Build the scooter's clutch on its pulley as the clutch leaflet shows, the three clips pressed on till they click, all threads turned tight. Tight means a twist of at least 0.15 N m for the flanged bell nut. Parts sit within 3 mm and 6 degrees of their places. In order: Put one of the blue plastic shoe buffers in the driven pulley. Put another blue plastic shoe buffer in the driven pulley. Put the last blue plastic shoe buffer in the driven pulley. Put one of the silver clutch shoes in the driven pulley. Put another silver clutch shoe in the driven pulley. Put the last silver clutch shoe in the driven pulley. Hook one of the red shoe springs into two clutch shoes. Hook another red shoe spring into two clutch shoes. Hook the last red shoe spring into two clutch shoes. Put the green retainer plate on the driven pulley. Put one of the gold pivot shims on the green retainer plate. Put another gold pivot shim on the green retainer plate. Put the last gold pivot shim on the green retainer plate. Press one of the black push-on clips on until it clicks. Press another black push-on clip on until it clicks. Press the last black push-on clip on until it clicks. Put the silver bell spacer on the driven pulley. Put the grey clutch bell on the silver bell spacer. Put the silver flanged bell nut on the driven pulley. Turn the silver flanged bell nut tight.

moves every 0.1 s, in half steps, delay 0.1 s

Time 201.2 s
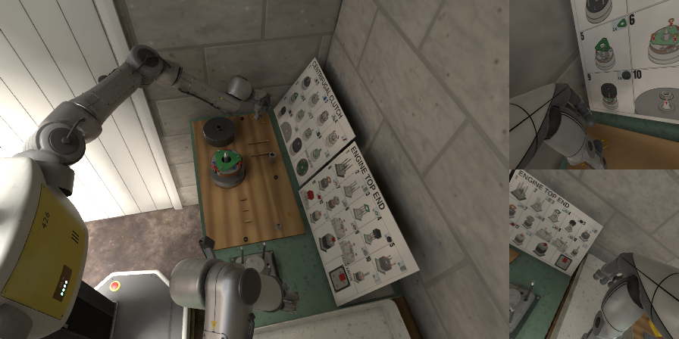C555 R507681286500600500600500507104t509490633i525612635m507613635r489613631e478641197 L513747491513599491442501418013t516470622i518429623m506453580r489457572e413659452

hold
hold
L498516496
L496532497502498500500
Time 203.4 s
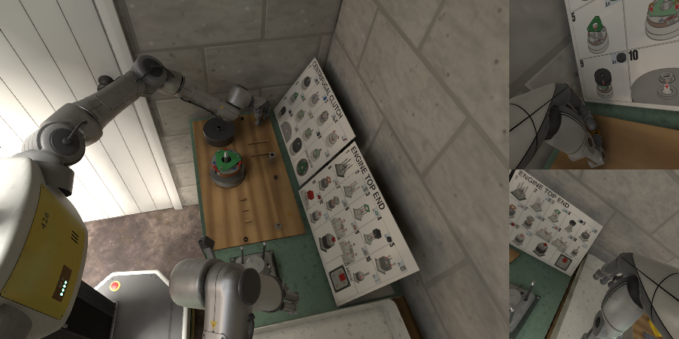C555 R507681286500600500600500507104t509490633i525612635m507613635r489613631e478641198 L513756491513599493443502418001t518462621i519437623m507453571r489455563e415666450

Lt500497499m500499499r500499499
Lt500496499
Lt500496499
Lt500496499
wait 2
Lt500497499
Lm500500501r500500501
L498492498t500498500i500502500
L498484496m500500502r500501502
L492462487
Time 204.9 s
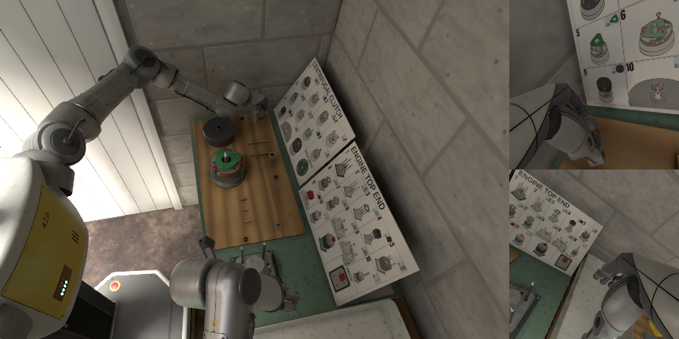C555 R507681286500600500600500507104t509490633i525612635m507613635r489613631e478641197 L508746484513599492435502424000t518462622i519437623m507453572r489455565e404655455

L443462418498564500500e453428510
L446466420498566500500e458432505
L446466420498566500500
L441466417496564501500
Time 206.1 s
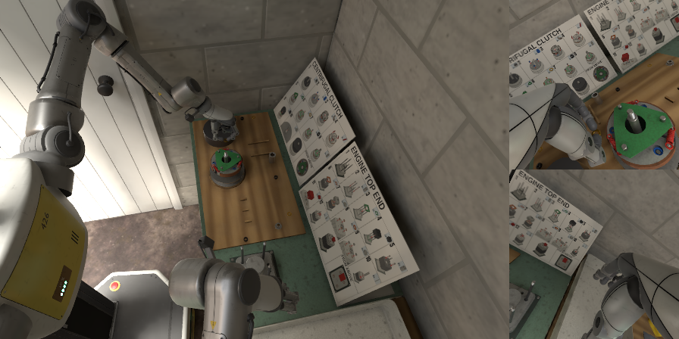C555 R507681286500600500600500507104t509490633i525612635m507613635r489613631e478642198 L474726433503599486400502492000t518462622i519437623m507453573r489455565e379622453

L483530478
L492528497
hold
L496500499
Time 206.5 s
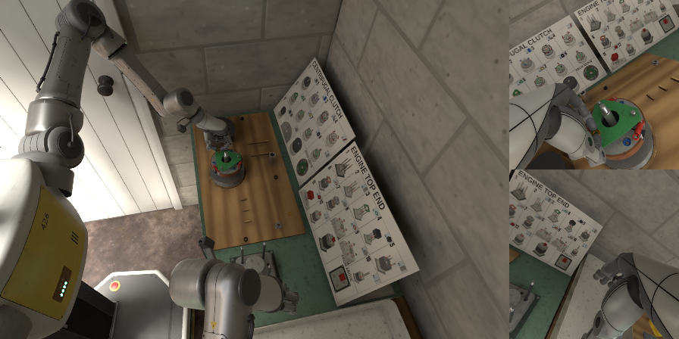C555 R507681286500600500600500507104t509490633i525612635m507613635r489613631e478642198 L471730429503599485400502492000t518462622i519437624m507453573r489455565e380625454

hold
hold
hold
hold
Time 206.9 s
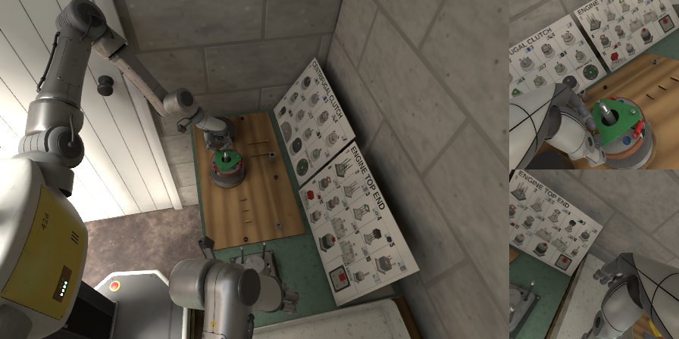C555 R507681286500600500600500507104t509490633i525612635m507613635r489613631e478642198 L471730428503599485400502492000t518462622i519437623m507453573r489455565e380625454

L496498501
hold
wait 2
L494500501
L492500503
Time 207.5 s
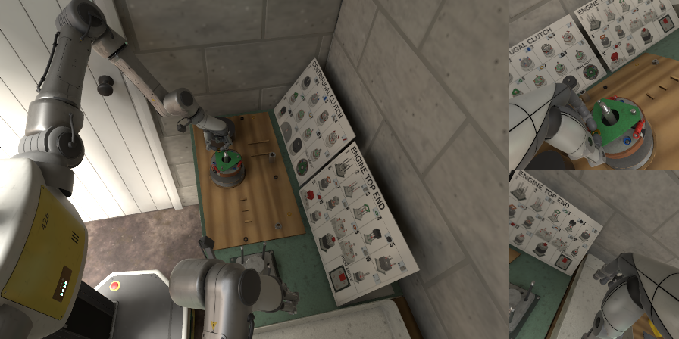C555 R507681286500600500600500507104t509490633i525612635m507613635r489613631e478642198 L471730428503599485400502492000t518462622i519437623m507453573r489455565e380625454

L494502503
L496502501
L496504499
L496504499
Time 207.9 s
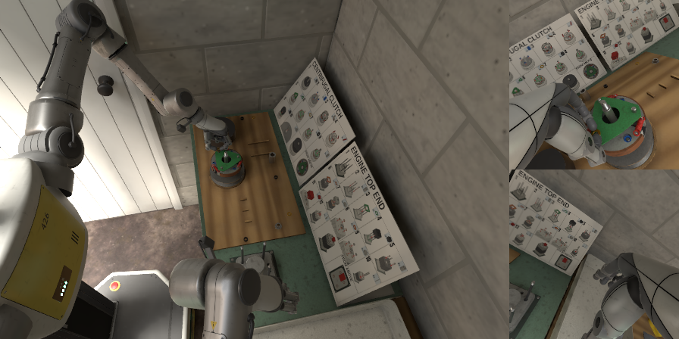C555 R507681286500600500600500507104t509490633i525612635m507613635r489613631e478642198 L470731429503599485400501492000t518462622i519437623m507453573r489455565e380626454

L498506498
L498506498
hold
hold
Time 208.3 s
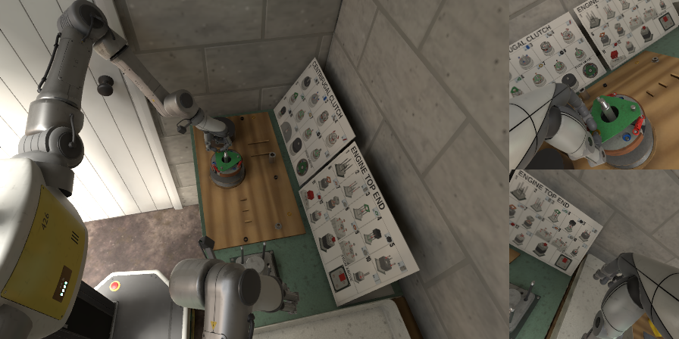C555 R507681286500600500600500507104t509490633i525612635m507613635r489613631e478642198 L470733429503599485400502492000t518462622i519437624m507453573r489455565e380627455

hold
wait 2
L496496499
hold
hold
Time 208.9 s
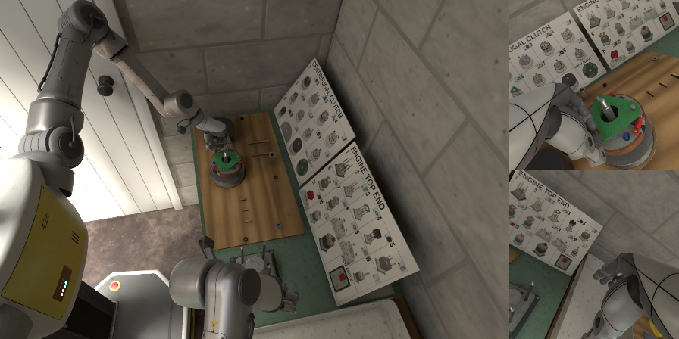C555 R507681286500600500600500507104t509490633i525612635m507613635r489613631e478642198 L470732429503599485400502492000t518462622i519437624m507453573r489455565e380627454

L496498499
hold
Lt500499500
Li500501500
L496496499t500501500i500499500
hold
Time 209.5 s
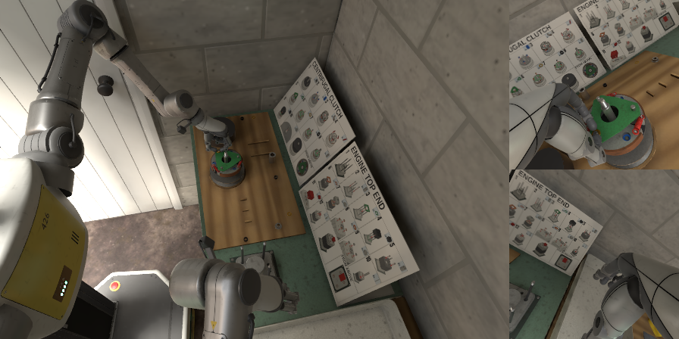C555 R507681286500600500600500507104t509490633i525612635m507613635r489613631e478642198 L470732429503599485400502492000t518461622i519437624m507453573r489455565e380626454

L496494499t500502500i500499500
Lt499504500i499496500m500500502r500501502
L498492500t499505500i499496500m500500505r500501504
L503476512500498500500m500500506r500501505
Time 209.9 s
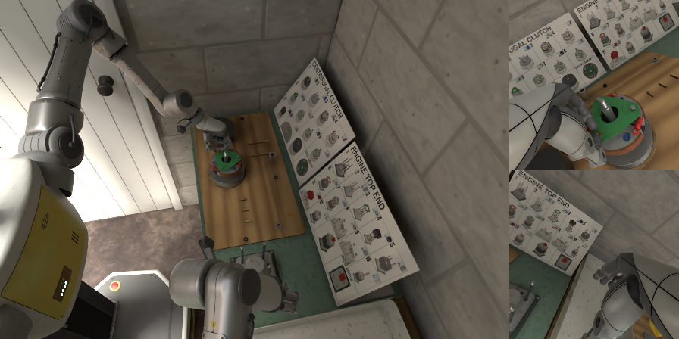C555 R507681286500600500600500507104t509490633i525612635m507613635r489613631e478642198 L470732429503599485400502492005t517464622i518434624m507453574r489456566e380626454

L510460529500494500500i500498500m500501504r500500504
L523474558500478500500m500500502
L537500586500460500500m500499501
L545520601500446500500m500499501r500500501
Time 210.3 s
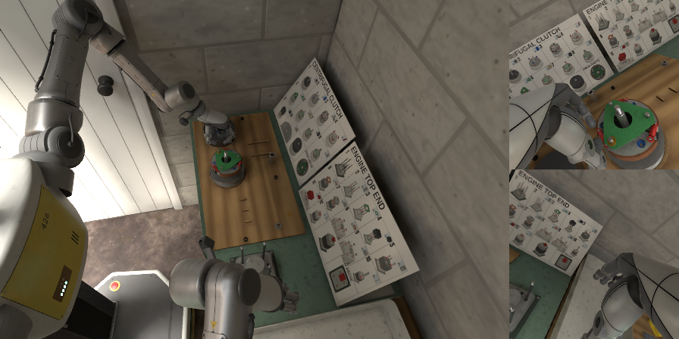C555 R507681286500600500600500507104t509490633i525612635m507613635r489613631e478642198 L474727437504599485402501482009t517467622i518431624m507454579r489456571e380624454

L547526603502436500500
L547528599502430500500
L547526597502426500500e548558510
L547524597504424499500e553562507
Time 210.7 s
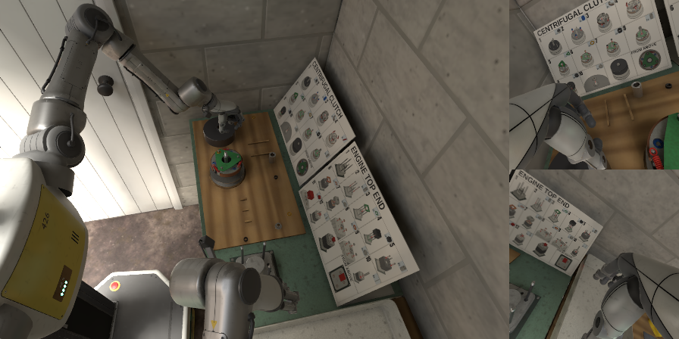C555 R507681286500600500600500507104t509490633i525612635m507613635r489613631e478641198 L484733459510599487419500442009t517467622i518431624m507453580r489456571e386634456

L547526599504426499500e565562502
L547530599504430499500e572568497
L551526598504436499500e576574492
L546526593504448501500
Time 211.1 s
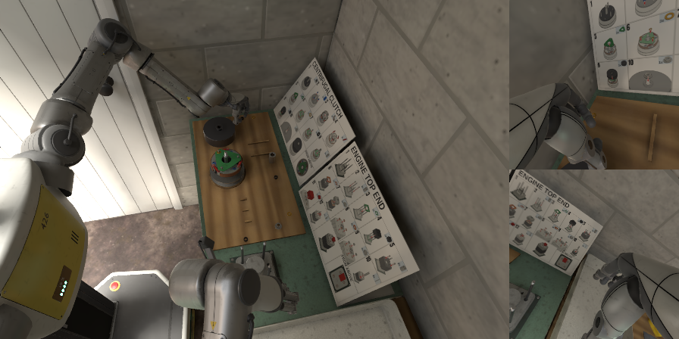C555 R507681286500600500600500507104t509490633i525612635m507613635r489613631e478642198 L494738479515599493457500410009t517467622i518431624m507453580r489456571e399646456

L539528584502462500500
L528528559504480499500
L514528534504492499500
L506518513
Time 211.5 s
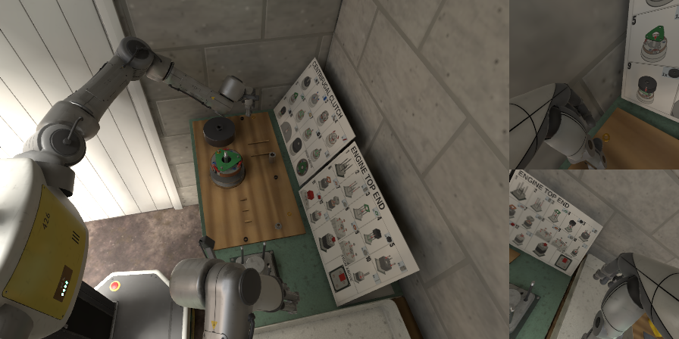C555 R507681286500600500600500507104t509490633i525612635m507613635r489613631e478641197 L501745495515599497478500403009t517467622i518431624m507453580r489456571e409656453

hold
hold
hold
hold
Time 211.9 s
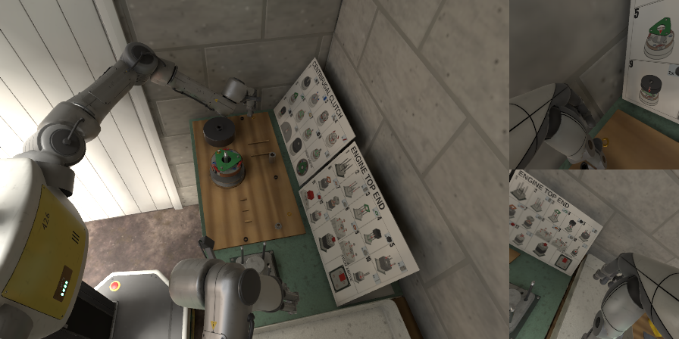C555 R507681286500600500600500507104t509490633i525612635m507613635r489613631e478641197 L502746496515599498478501402009t517467622i518431624m507453580r489456571e409657453

hold
L500498498
hold
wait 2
L500514498t500502501i500499500
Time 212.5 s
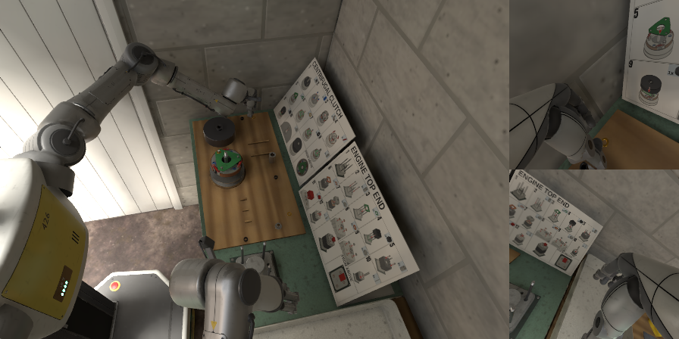C555 R507681286500600500600500507104t509490633i525612635m507613635r489613631e478642197 L502747496515599498478501402009t517467622i518431624m507453580r489456571e409658453

L502530500
L500538500t500502500
L500534498
L498526496
